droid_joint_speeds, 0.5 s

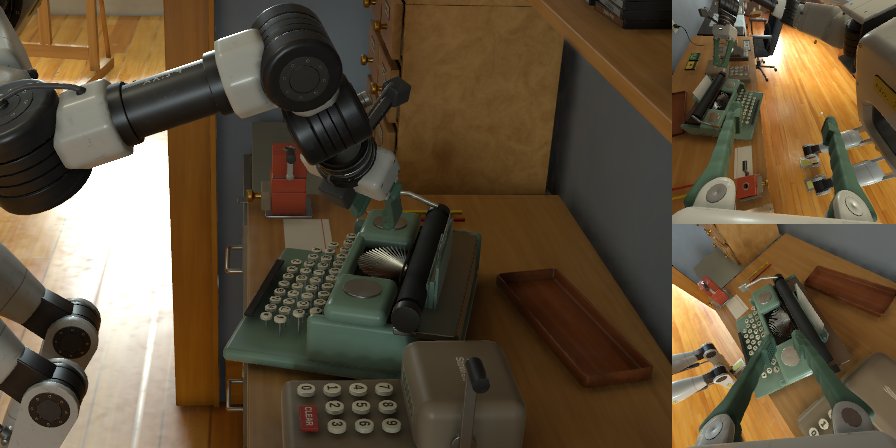R joints 99 70 -43 82 -84 26 -129, 616 -463 223, 30 66 -68, 83 -54 -15, 27. L joints 116 31 -42 121 -69 27 -93, 423 -13 408, -22 -84 -50, -96 28 -5, 124. Torso joints 328. Camera 461 -1666 750, 8 91 -41, 100 -7 3

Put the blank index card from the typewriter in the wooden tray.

[0.75, -0.29, -0.98, -0.47, 0.02, 0.16, -0.44, 0.79, 0.00, 0.00, 0.00, 0.00, 0.00, 0.00, 0.00, 0.00, 0.000]
